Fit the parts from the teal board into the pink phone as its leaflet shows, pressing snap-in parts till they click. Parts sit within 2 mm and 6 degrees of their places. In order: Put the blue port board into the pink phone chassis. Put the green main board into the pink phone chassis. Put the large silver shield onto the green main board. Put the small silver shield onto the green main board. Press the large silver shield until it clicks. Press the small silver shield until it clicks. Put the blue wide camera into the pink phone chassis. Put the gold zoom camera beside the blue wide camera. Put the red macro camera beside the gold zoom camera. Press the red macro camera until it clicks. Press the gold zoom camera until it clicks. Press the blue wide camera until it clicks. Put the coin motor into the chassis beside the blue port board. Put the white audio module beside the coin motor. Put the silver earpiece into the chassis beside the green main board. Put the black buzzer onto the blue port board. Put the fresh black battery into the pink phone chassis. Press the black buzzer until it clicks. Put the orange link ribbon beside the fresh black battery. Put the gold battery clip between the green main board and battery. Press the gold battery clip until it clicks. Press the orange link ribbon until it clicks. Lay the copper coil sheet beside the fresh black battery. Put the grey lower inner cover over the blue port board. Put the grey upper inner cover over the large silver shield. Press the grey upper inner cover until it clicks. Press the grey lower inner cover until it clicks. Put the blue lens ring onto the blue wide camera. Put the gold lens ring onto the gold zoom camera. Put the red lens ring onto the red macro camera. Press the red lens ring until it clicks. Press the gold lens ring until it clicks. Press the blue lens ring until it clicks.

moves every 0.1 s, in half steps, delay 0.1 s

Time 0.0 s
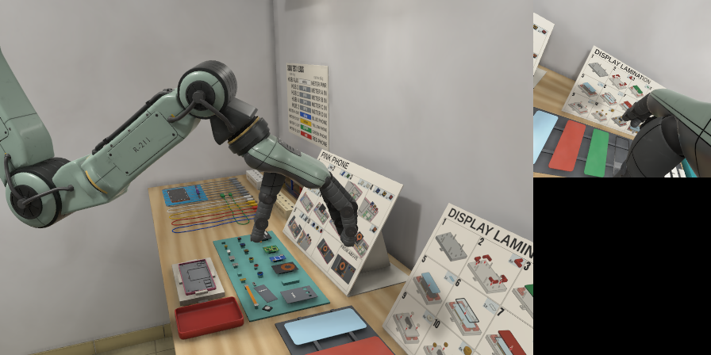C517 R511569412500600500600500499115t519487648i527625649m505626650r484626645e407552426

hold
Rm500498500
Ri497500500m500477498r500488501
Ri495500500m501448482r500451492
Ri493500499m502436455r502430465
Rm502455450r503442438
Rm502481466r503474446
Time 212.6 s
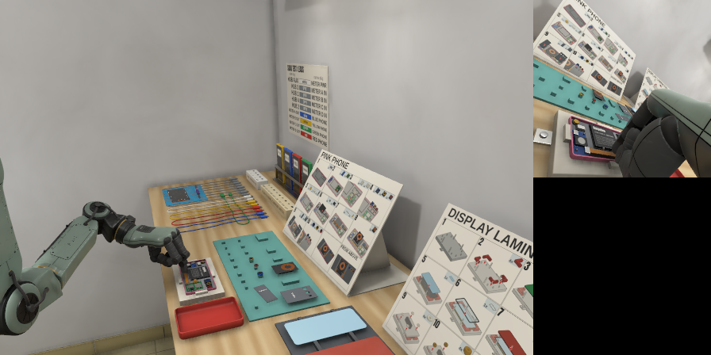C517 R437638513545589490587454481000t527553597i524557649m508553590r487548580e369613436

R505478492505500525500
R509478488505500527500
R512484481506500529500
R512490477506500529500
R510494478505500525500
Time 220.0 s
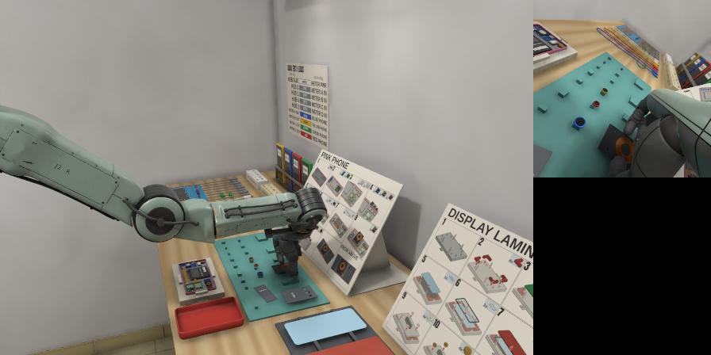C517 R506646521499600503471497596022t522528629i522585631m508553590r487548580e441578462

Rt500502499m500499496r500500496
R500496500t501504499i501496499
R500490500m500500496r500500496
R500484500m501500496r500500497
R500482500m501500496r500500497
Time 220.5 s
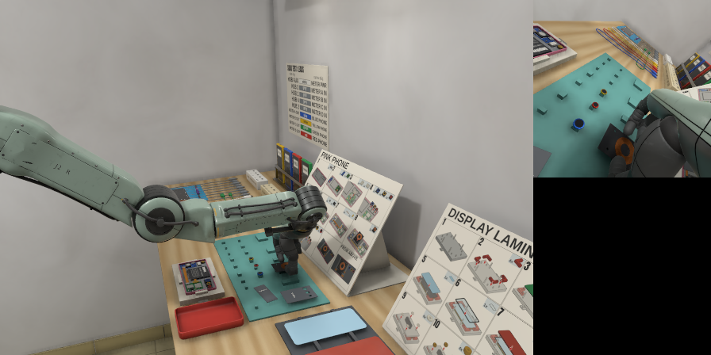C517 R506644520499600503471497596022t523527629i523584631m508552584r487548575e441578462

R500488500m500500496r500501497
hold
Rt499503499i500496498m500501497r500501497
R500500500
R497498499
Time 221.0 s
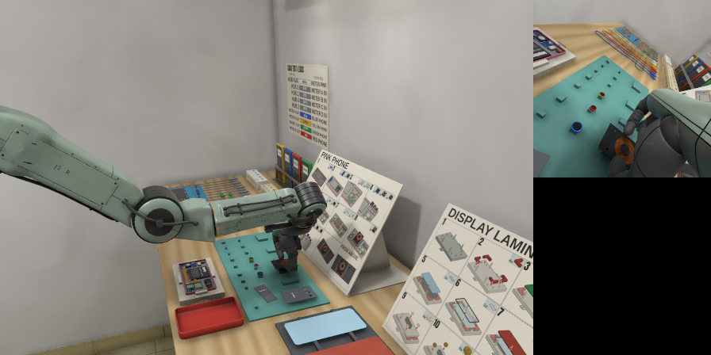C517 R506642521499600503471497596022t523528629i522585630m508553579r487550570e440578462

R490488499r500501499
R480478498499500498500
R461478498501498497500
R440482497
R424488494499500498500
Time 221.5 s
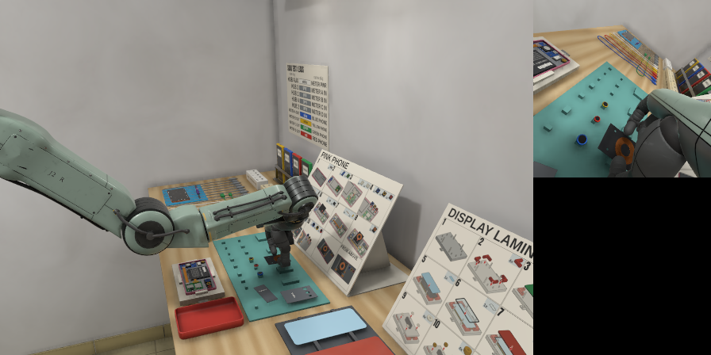C517 R500638520501600503470497595022t522528629i522585630m508553578r487551569e435584461

R415494495499500498500
R405498494500498500500
R397500492500498500500
R393502492500498500500
R393502492500498500500
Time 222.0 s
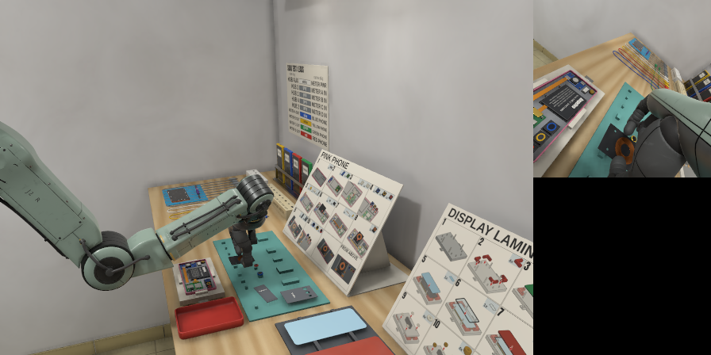C517 R474637518503600503470498595022t522528629i522585630m508553578r487551569e413600456

R398504493500498500500
R408510494500498500500
R424514494500498500500
R441518495
R461522498
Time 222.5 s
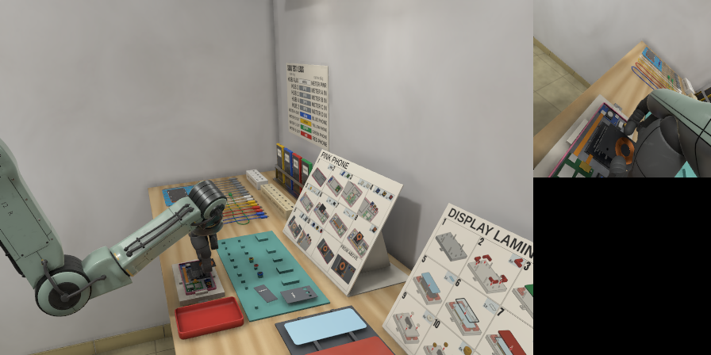C517 R450639516505600503468499595022t522528629i522585630m508553578r487551569e392609448

R480524498500500500500
R491518501
R497508499
hold
R500500500
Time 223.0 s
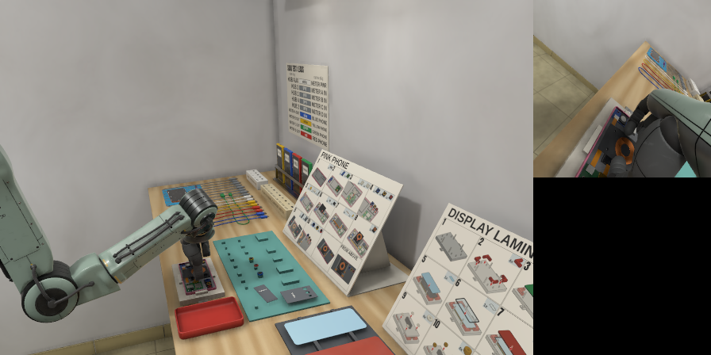C517 R446643516505600503468499595022t522528629i522585630m508553578r487551569e386611446

hold
hold
R500500500498500501500
R500502500
R498502501497500499500
hold
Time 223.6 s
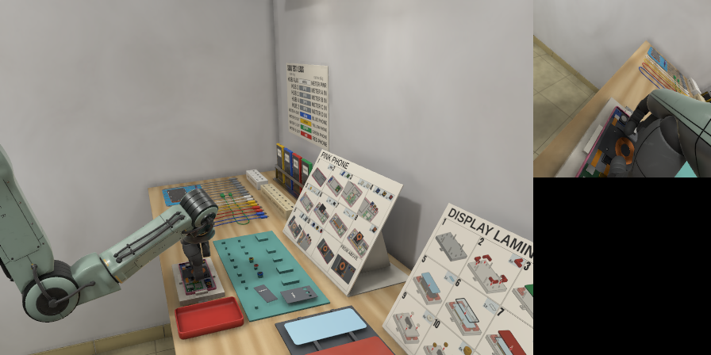C517 R446643516505600502468500595022t522528629i522585630m508553578r487551569e386611446

R499500498
hold
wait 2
Rt500501500i500498500
Rt500499500i500501500
hold
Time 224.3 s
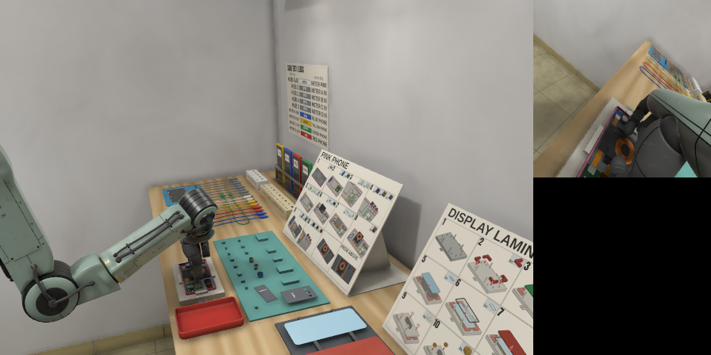C517 R446643516505600501468500595022t522527629i522585630m508553578r487551569e386611446

Rt500499500
Rt500498500i500502500
Rt500498500i500502500
Rt500496500i500503500
hold
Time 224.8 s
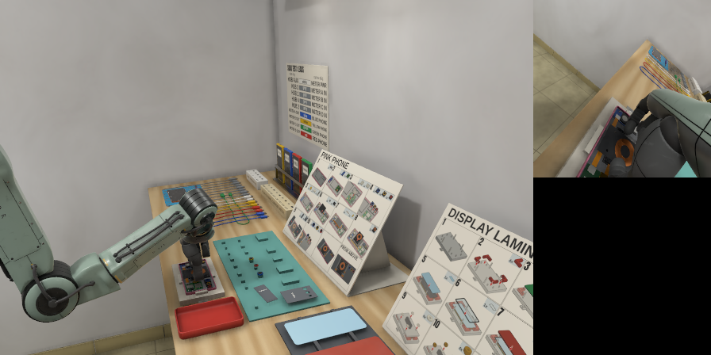C517 R446643516505600501468500595026t522525629i522587630m508553578r487551569e386611446

hold
hold
R500498500
R500492500
R503486501
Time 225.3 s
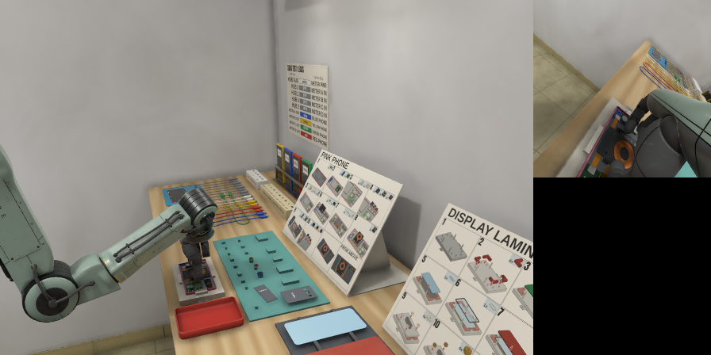C517 R446643516505600501468500595030t522522629i522589630m508553578r487551569e386611446

R504482502
R505482501t500501500m500500502r500499502
R505482501m500499506r500498506
R504486502m500500507r500498507
Rm500500507r500499507
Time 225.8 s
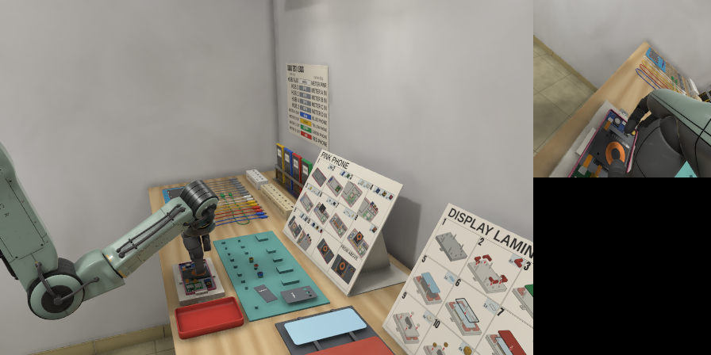C517 R447638516505600501468500595028t522523629i522589630m508552582r487549573e388610447

R500498500m500500505
Rr500500503
Rm499500502
R500496500
R500488500m500500501
R500486500
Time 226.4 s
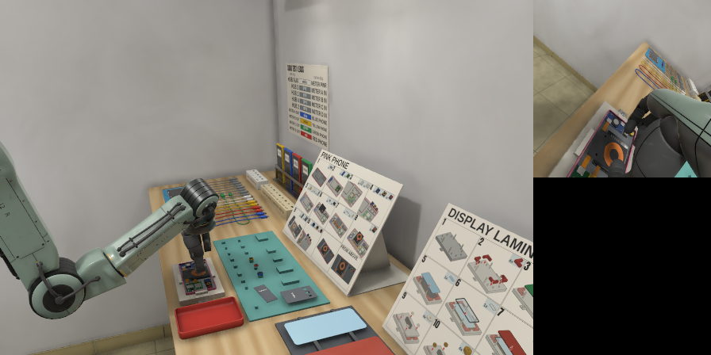C517 R447637516505600501468500595028t522523629i522589630m508552589r487548579e389610448

hold
hold
hold
Rt506504502i499505503m500500502
Rt533522503i499527508m499502520r500499510
Rt554545493i502551505m497540556r498513543
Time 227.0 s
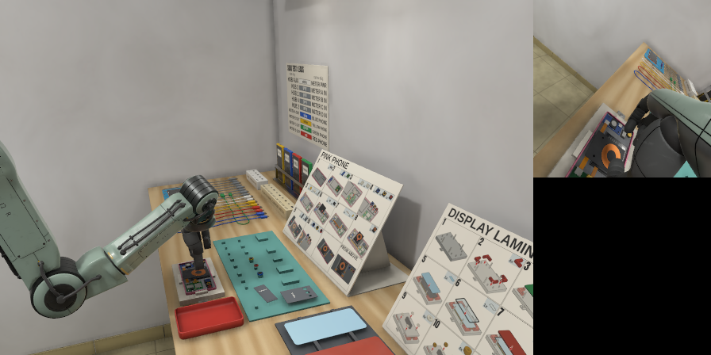C517 R447636516505600501468500595028t527525630i522592633m508552592r487548580e389610448

Rt552565476i509567487m497603547r494565563
Rt522572462i511549482m499623506r492616530
Rt494557465i510524485m501587475r493609489
Rt484533478i505509491m501525485r498550481
Rt490511492i500500501m500501499r500512490
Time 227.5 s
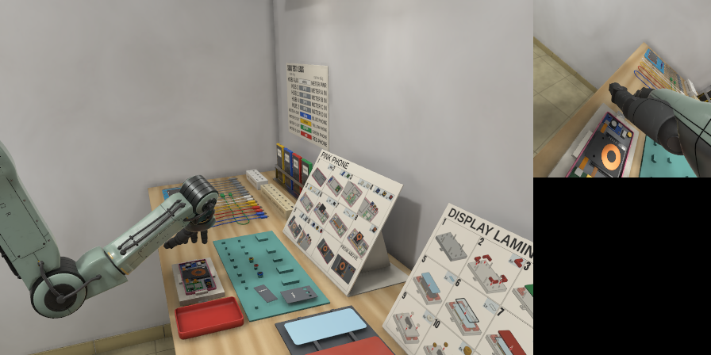C517 R447636516505600501468500595037t580616592i533666621m505679627r478665625e389610448

Rt496492506i492470523m499472518r501487509
Rt492473515i488430535m499412514r502444520
Rt480457515i491409524m502389478r506396494
Rt465449502i498422505m503415445r508402449
Rt466457493i501457496m504465453r506446442
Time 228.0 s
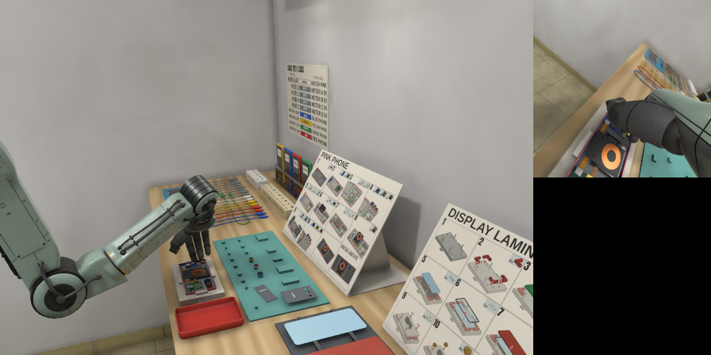C517 R447636516505600501468501595000t557589605i521587654m505570628r482577634e389610448

Rt477474494i502483496m501492480
Rt489492495i501496499m500498492r500498491
Rt496498498i501495498r500500494
R501500497507500503500t498498498i500501500
R501500495513500506500i499500500
